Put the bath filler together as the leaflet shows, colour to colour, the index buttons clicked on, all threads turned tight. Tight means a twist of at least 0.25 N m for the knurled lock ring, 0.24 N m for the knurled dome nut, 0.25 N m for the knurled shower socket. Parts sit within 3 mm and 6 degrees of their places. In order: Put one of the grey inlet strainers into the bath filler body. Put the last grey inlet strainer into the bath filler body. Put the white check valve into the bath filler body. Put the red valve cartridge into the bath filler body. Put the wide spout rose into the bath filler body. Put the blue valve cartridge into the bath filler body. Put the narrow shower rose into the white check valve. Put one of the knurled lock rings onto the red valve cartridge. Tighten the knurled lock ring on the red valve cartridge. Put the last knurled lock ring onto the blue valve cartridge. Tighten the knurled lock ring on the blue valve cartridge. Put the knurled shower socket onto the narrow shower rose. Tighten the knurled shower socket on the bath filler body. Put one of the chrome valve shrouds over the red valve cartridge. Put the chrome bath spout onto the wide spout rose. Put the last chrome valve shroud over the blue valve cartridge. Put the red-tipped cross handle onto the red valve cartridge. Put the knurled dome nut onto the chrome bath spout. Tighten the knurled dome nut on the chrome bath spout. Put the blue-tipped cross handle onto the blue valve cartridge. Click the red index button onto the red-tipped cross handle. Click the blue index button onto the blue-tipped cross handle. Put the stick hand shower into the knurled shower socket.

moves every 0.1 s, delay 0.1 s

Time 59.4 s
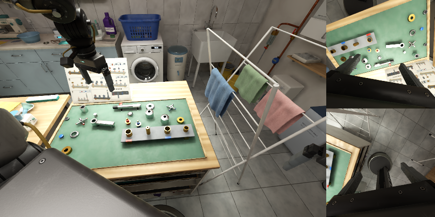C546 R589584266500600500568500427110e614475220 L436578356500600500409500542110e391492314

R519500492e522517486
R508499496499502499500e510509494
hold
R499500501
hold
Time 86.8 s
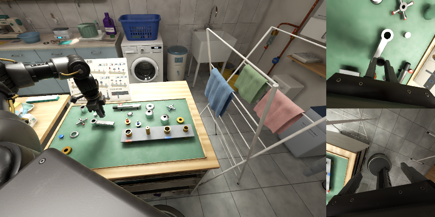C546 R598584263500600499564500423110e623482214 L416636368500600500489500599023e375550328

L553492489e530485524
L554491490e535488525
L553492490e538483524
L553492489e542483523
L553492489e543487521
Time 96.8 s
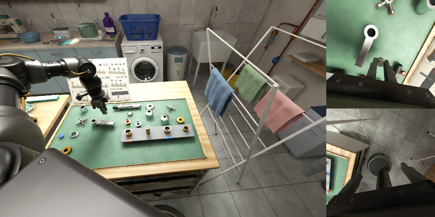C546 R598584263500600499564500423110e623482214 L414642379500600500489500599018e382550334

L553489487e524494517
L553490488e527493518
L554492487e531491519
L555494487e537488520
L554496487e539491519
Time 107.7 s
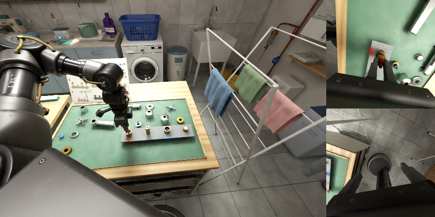C546 R598584263500600499564500423110e623482214 L453635345500600500489500599017e398541344

L500505500
L500504500
L501503500
L501503500
L500503499
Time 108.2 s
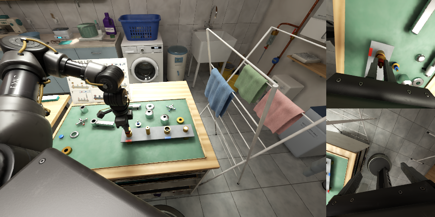C546 R598584263500600499564500423110e624482214 L453637345500600500489500599017e398542345

L500503499
L500504500
L500506501
L500506501
L499505500
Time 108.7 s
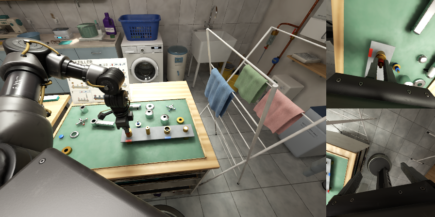C546 R598584263500600499564500423110e623482214 L453640345500600499489501599017e399544345

L499504500
L500504501
L500504501
L500503501
hold
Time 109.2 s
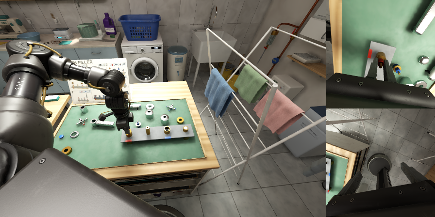C546 R598584263500600500564500423110e623482214 L453642345500600500489500599017e399545346

hold
L500501500501500500513
L500498500
L500487500
L501475500
L501470502500501500500
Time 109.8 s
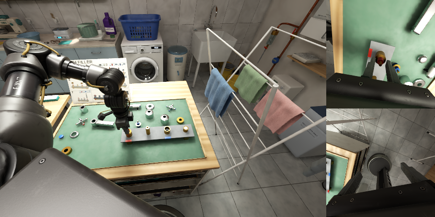C546 R598584263500600499564500423110e624482214 L453638345500600500489500599030e399544345

L502474506500502500540e501482497
L506482514500505500540
L509491522500509500540
L512497530499513500500
L514501536500516500500
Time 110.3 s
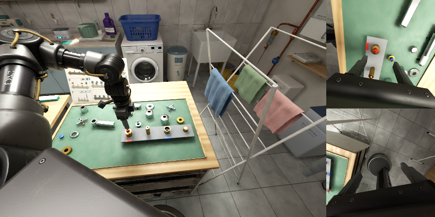C546 R598584263500600499564500423110e624482214 L456628352500600500499500600080e399537345

L515504539500518500500
L516507540500520500500
L517509541501520500500e530500511
L516512542501519500500
L517512543501520500500
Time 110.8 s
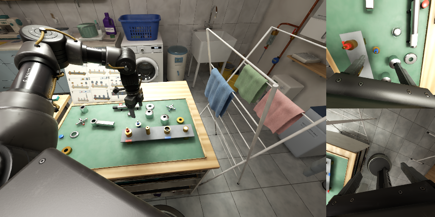C546 R598584263500600500564500423110e623482214 L464631373500600500533500594084e412537350

L517514542501520500500
L516516542501520500500
L516516541501519500500
L515517538501518500500
L513518534501515500500
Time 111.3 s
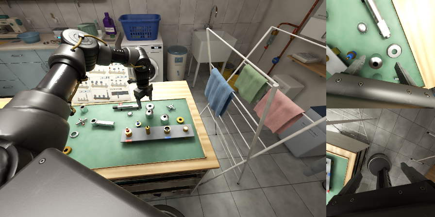C546 R598584263500600500564500423110e623482214 L473639395500600500564500577084e432542355

L510521526501510500500e533525502
L507523518501506500500e525530502
L503523509
L501519505
L500511502
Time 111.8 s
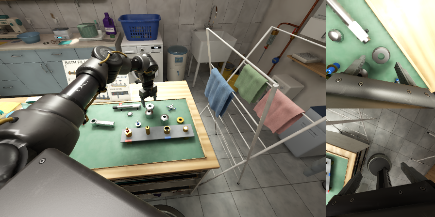C546 R598584263500600499564500423110e623482214 L477650405500600500574500567084e448554356

L500503500
hold
hold
L500500500
hold
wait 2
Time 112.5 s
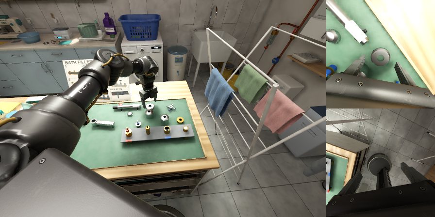C546 R598584263500600499564500423110e623482214 L477652406500600500574500568084e449557356

L499506500
L498512501
L498515502
L499513501
L500510500
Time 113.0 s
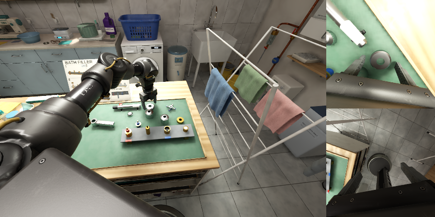C546 R598584263500600499564500423110e623482214 L477657406500600500574500568084e451560355

L500506500
hold
hold
L500500500500500500460
L500500500500500500460
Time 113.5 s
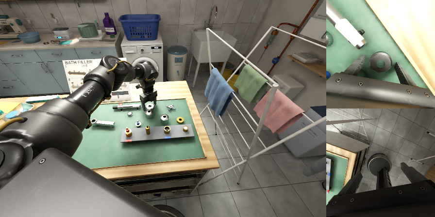C546 R598584263500600499564500423110e623482214 L477659406500600500574500567084e452562355

L500500500500500500460
L500500500500500500460
L500500500500500500460
L500500500500500500490
L500500499500500500490
L500500499500500500490
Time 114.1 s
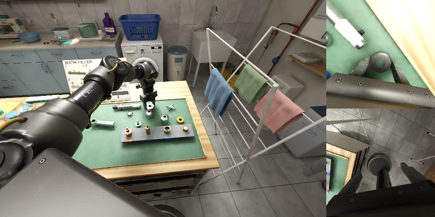C546 R598584263500600499564500423110e623482214 L477659406500600500574500568061e452562355

L500500500
hold
hold
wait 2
L500487500
L500474499
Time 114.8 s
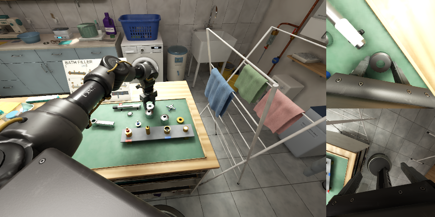C546 R598584263500600499564500423110e623482214 L477659406500600500574500568061e452562355

L500466497
L500466493500501500500
L501470486499503500500
L501477479499505500500
L501480469500508500500
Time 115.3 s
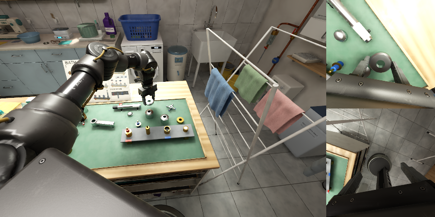C546 R598584263500600499564500423110e623482214 L477644403500600501575500566061e444550356

L501480460500511500500
L501480452499513500500e470477495
L502481448499514500500
L502483448499514500500
L503485448499514500500
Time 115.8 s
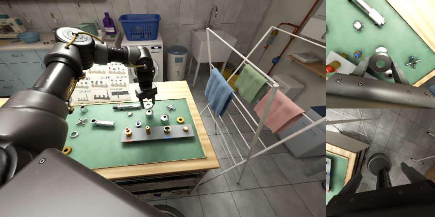C546 R598584263500600499564500423110e624482214 L478633382500600501587499550061e429539354

L502490449499514501500
L502495451499513500500
L502501455499511500500
L501505461499509500500
L501508471499507500500
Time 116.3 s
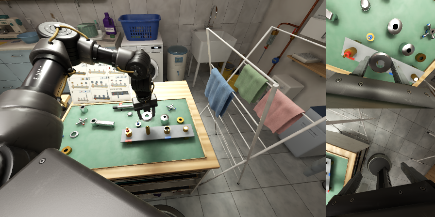C546 R598584263500600499564500423110e623482214 L479629356500600501596499528061e423536353

L501507481499504500500e505501501
L501504491
hold
L500500499
hold
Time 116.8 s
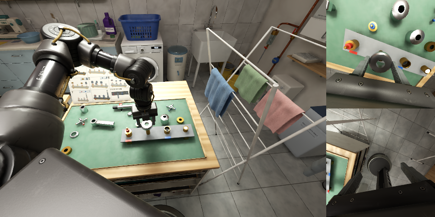C546 R598584263500600499564500423110e623482214 L479632347500600500598500521061e424537353

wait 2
L500501500
L500504501
L500505501
L500506500
L500505500
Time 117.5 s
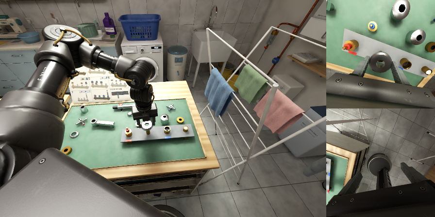C546 R598584263500600499564500423110e623482214 L479633347500600500598500521061e424538353

L500504500
L500504500
L500505500
L500505500
L500505500
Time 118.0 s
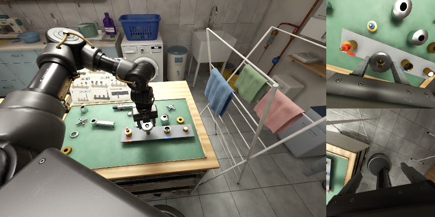C546 R598584263500600499564500423110e623482214 L479636347500600500598500521061e425540354

L500506499
L500506499
L500505500
L500505500
L500506500
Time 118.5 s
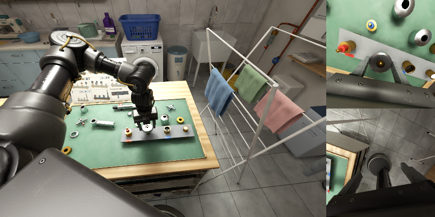C546 R598584263500600499564500423110e623482214 L479639347500600500598500521061e425542354

L500506500
L500505500
L500505500
L500505500
L500506500
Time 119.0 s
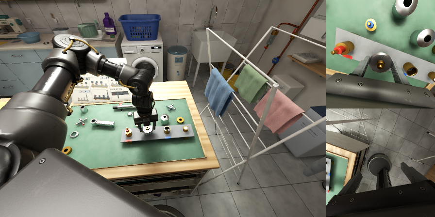C546 R598584263500600499564500423110e623482214 L479642347500600500598500521061e426544354

L500506500
L500505500
L500505500
L500505500
L500506499
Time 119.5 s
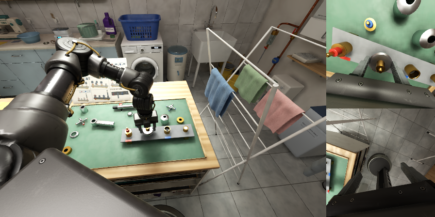C546 R598584263500600499564500423110e623482214 L479645347500600500598500521061e426547355

L500506500
L499506500
L499505500
L500505500
L500505500
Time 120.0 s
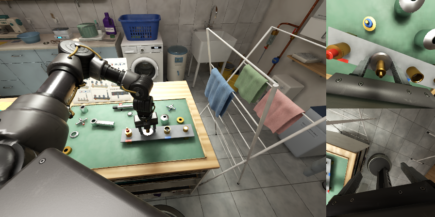C546 R598584263500600499564500423110e623482214 L479648347500600500598500521061e426549355

L500505500
L500504500
hold
L500500500
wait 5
L500500499500500500510
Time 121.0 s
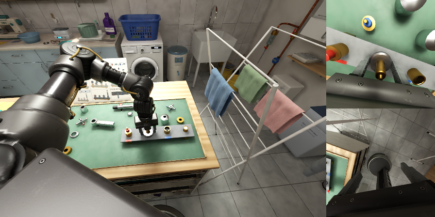C546 R598584263500600499564500423110e623482214 L479650347500600500598500521061e427551355

L500500499500500500509
hold
hold
L500496500
L500486500
L500475500
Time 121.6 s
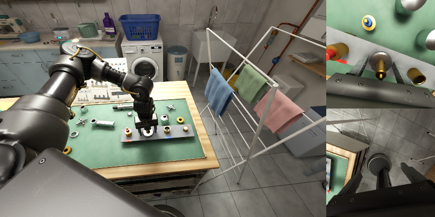C546 R598584263500600499564500423110e623482214 L479650347500600500598500521070e427550355

L500466500
L499463500
L498468501
L496475504
L492483509
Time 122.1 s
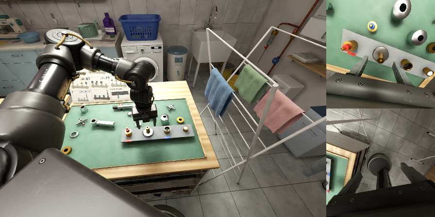C546 R598584263500600499564500423110e623482214 L479633348500600500598499521070e423540353

L487491514500500501470
L482499520e484498496
L478506523e481501495
L478514523
L480520521
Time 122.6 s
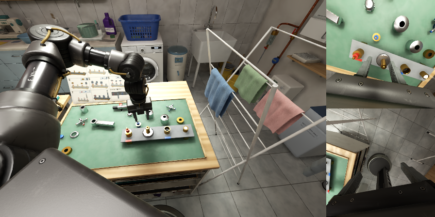C546 R598584263500600499564500423110e623482214 L471630356500600500598500521041e416537351

L482524519500500500500
L486523516
L489518511
L493512507
L497506503
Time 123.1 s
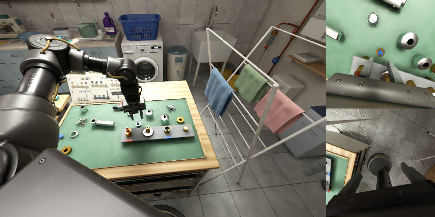C546 R598584263500600499564500423110e623482214 L462640365500600500598500521040e411544350

hold
hold
hold
hold
L500506500
L501513499
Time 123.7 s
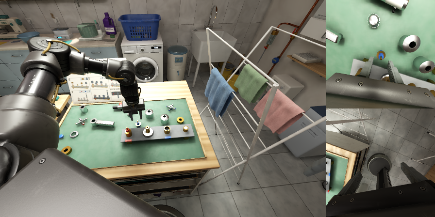C546 R598584263500600499564500423110e623482214 L462642366500600500598500521040e410545350

L501517499
L501517501
L500516500
L500513500
L500510500
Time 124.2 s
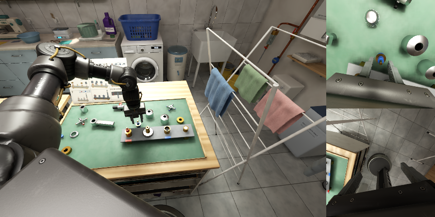C546 R598584263500600499564500423110e623482214 L462650366500600500598500521040e412550351

L500506500
L500503499
hold
L500500500
L500500500500500500460
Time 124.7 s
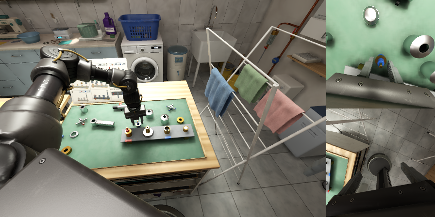C546 R598584263500600499564500423110e623482214 L462653366500600500598500521040e412552351

hold
hold
hold
hold
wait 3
L500488500e499488500
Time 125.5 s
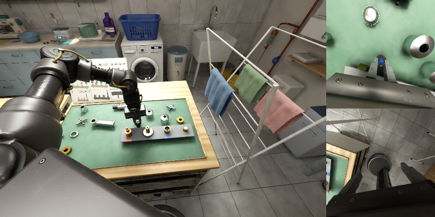C546 R598584263500600499564500423110e623482214 L462653366500600500598500521017e412552351

Re500499501 L501475499e497482499
L506466498e497479498
Re499503497 L510464495e502480499
L518460493e509476501
L525461491e516477503
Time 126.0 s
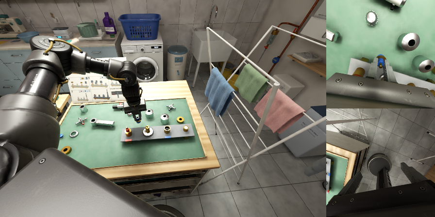C546 R598583263500600499564500423110e623482213 L464640365500600500598500521017e412543351

L528465489e521479503
L528469489e523473501
L527477490e525473500
L527485489
L530494488
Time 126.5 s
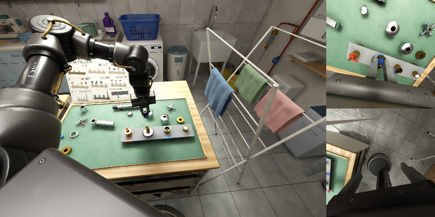C546 R598584263500600499564500423110e623482214 L478623359500600500598500521017e423531351

L533503487
L536512487
L536519487
L533521487
L527520489e531512502
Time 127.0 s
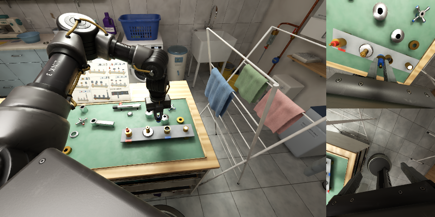C546 R598584263500600499564500423110e623482214 L495626352499600500598501521017e440532354

L519516492
L513512495
L506507497
hold
hold
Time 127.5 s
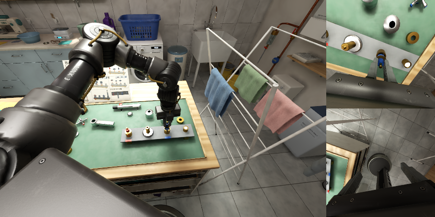C546 R598584263500600499564500423110e623482214 L505634349499600500598501521017e451538354

hold
hold
L500501500
L500503501
L500504501
L500504500
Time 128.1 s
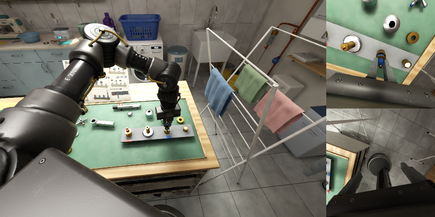C546 R598584263500600499564500423110e623482214 L505635349500600500598500521017e451538355

L500504499
L500504499
L500503500
L500503500
L500503500
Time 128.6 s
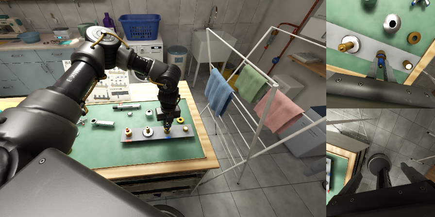C546 R598584263500600499564500423110e623482214 L505637349500600500598500521017e452540355

L500504500
L500505500
L500506500
L500506500
L500504500
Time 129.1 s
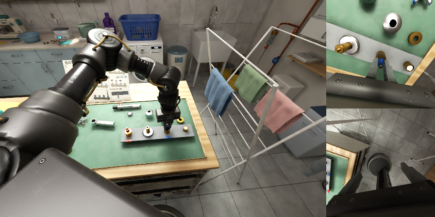C546 R598584263500600499564500423110e623482214 L505640349500600500598500521017e452541355

L500503500
L500502500
L499502500
hold
hold
hold
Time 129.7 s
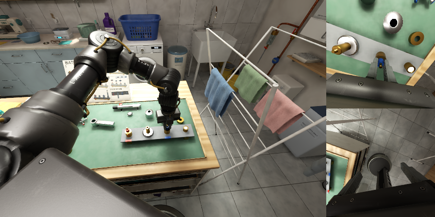C546 R598584263500600499564500423110e623482214 L505641349500600500598500521017e452543355

L500500500500500500513
L500498500
L500487500
L499474500
L497470500
L493474501500500500538
L484482505e483484498
